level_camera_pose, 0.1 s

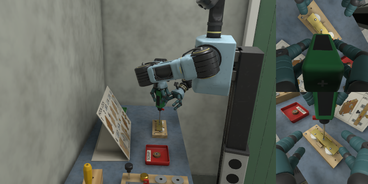R 202 550 1320, -63 49 -60, -69 0 72, 70, tips 18 -43 131, 19 43 131, -19 43 131, -19 -43 131. L 137 498 1266, 3 100 1, 71 -1 -70, 35, tips 18 26 130, 19 -25 130, -19 -24 130, -19 24 130. Base. Camera 706, 0 33 94, 100 -1 0
R550637580437549440431500572070t500500500i500500500m500500500r500500500 L534625566503600501571499430035t500500500i500500500m500500500r500500500 B500500500

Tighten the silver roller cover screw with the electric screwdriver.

Rt500501500 L534626566503600501571499430020t500476492i507538480m508534484r507464481
